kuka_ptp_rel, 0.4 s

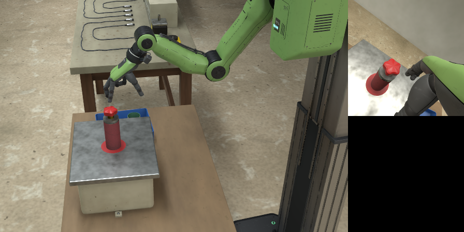R joints 28 6 96 -95 7, 585 -205 370, -14 0 -99, 98 -16 -14, 96, tips 16 -8 124, 24 105 125, 6 103 125, -10 39 65. Torso joints 863. Base. Camera 776 1158 1170, -22 -81 -55, -97 26 0

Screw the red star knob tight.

PTP_REL {A1 -0.15, A2 -0.40, A3 0.09, A4 1.65, A5 -2.90}
GRIP(88.6)
SET_thumb({thumb_x -0.3, thumb_y 9.9, thumb_z 0.3})
SET_index({index_x 0.5, index_y -7.9, index_z 1.2})
SET_middle({middle_x 0.1, middle_y -8.4, middle_z -0.1})
